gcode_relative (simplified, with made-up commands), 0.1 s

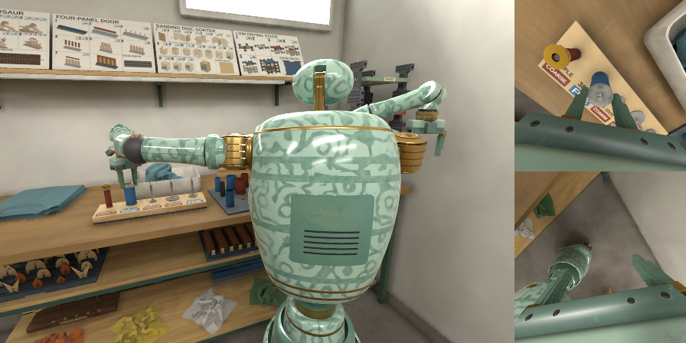R 319 -419 267, 0 0 -100, 0 -100 0, 110. L 326 745 124, 0 1 -100, 87 -50 0, 44. Base. Camera -638 124 445, 96 7 -26, 7 -100 -1

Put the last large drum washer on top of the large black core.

T2 G91 G1 X0.0 Y0.0 Z0.0 A0.0 B0.0 C0.0 S55.6
